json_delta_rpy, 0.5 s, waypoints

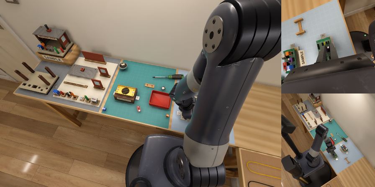R 314 -46 57, 2 -57 -82, -100 0 -2, 16. Base. Head 14 60. Camera 5 171 706, 49 12 -86, 24 -97 0

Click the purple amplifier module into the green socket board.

{"arm": {"position": {"x": -0.9, "y": 2.7, "z": -15.6}, "rotation": {"roll": -8.2, "pitch": -0.1, "yaw": 0.0}, "grip": 0.00}, "base": {"forward": -0.1, "left": 0.0, "turn_left": 0.0}}
